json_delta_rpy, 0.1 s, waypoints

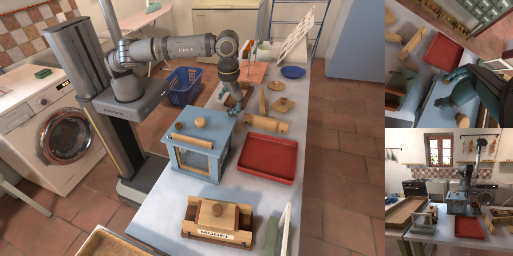R 570 -58 226, -49 17 -86, 80 -29 -52, 51, tips 13 8 105, 20 71 106, 5 72 106. Base. Camera 742 -628 659, -36 64 -67, 91 41 -10

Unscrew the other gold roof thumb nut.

{"arm": {"position": {"x": -1.5, "y": -1.3, "z": 4.9}, "rotation": {"roll": -0.1, "pitch": -0.1, "yaw": 4.3}, "grip": 0.70, "thumb": {"thumb_x": 0.0, "thumb_y": -0.5, "thumb_z": 0.0}, "index": {"index_x": 0.5, "index_y": 5.8, "index_z": -0.1}, "middle": {"middle_x": 0.1, "middle_y": 2.9, "middle_z": 0.1}}, "base": {"forward": 0.2, "left": 0.3, "turn_left": 0.0}}
